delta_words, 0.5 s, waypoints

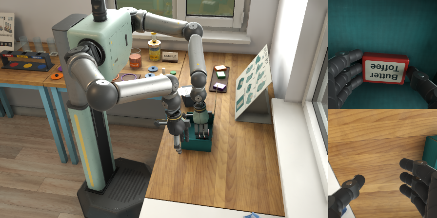R 43 958 1026, 16 99 -2, 18 -1 98, 54, tips 0 -36 145, 23 34 147, 0 35 147, -23 35 147. L 166 1084 1246, 13 99 -3, 18 0 98, 66, tips 0 46 145, 23 -38 147, 0 -38 146, -23 -38 146. Base. Camera 1913, -2 60 80, 100 3 0

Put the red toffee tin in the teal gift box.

R right 0 tipaway 0 close 1t500500500i500500500m500500500r500501501 L away 2 close 15t500497500i500501499m500501500r500502500 B500499500
